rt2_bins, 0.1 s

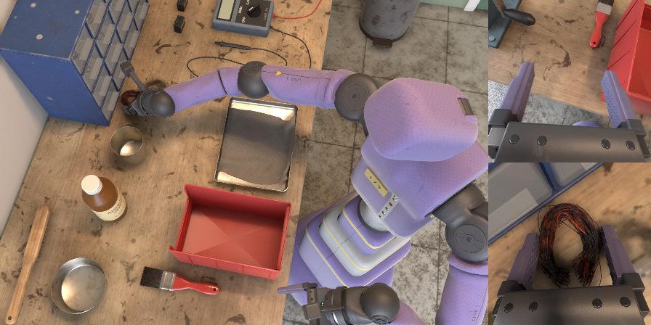R 389 -578 14, 20 -69 -69, -96 -28 0, 61. L 394 80 174, 72 -45 -53, -53 -85 -1, 68. Camera 501 114 1110, -21 -32 -92, -83 56 -1

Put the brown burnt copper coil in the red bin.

0 127 128 129 128 128 128 35 128 128 128 128 128 128 0
